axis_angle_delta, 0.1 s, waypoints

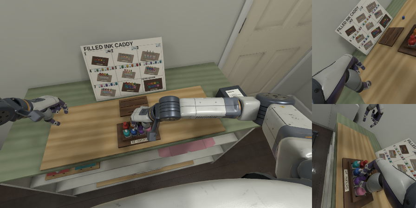R 424 -14 888, 4 5 -100, 58 81 6, 8, tips 14 34 124, 24 56 125, 7 57 124, -10 43 55, -22 42 50. L 501 293 964, 0 0 -100, -91 42 0, 25, tips 15 -19 125, 15 -74 125, 6 -43 74, -10 -40 66, -22 -39 59. Base. Camera 122 -16 1449, 59 -13 -80, -22 -98 0

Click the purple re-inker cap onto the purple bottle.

right position: 0.0 0.0 -0.1; rotation: 0.88 0.43 0.20 0.4; gripper: 0.9; thumb: 0.0 -0.2 0.0; index: 0.0 0.2 0.0; middle: 0.0 0.2 0.0; ring: 0.0 0.0 0.0; little: 0.0 0.0 0.0
left position: 0.0 0.0 0.0; rotation: -0.04 -0.06 -1.00 0.5; gripper: 2.5; thumb: 0.0 0.0 0.0; index: 0.1 0.0 0.0; middle: 0.0 0.0 -0.1; ring: 0.0 0.0 0.0; little: 0.0 0.0 0.0
base: 0.0 0.1 0.0
